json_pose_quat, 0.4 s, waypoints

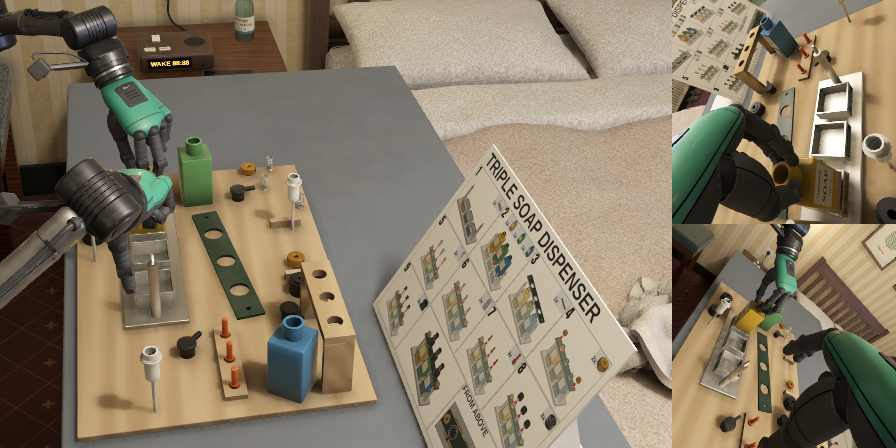R 479 -234 239, 14 26 -96, 16 95 28, 96, tips 15 -12 123, 23 106 124, 6 106 125, -10 40 66, -21 39 60. L 495 90 138, 4 -2 -100, -55 83 -4, 16, tips 15 -29 124, 23 -56 125, 6 -64 125, -10 -43 56, -22 -42 51. Base. Camera 483 -1174 902, 20 80 -56, 98 -22 4
{"right": {"position": [0.479, -0.234, 0.239], "rotation": [0.057, 0.089, 0.985, 0.135], "gripper": 0.096, "thumb": [0.015, -0.012, 0.123], "index": [0.023, 0.106, 0.124], "middle": [0.006, 0.106, 0.125], "ring": [-0.010, 0.040, 0.066], "little": [-0.021, 0.039, 0.060]}, "left": {"position": [0.495, 0.090, 0.138], "rotation": [0.017, -0.289, 0.957, -0.014], "gripper": 0.016, "thumb": [0.015, -0.029, 0.124], "index": [0.023, -0.056, 0.125], "middle": [0.006, -0.064, 0.125], "ring": [-0.010, -0.043, 0.056], "little": [-0.022, -0.042, 0.051]}, "base": [0.000, 0.000, 0.000]}

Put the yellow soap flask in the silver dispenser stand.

{"right": {"ring": [-0.010, 0.040, 0.067]}, "left": {"position": [0.495, 0.090, 0.129], "gripper": 0.001, "thumb": [0.016, -0.044, 0.120], "index": [0.022, -0.052, 0.124], "middle": [0.006, -0.055, 0.121]}}
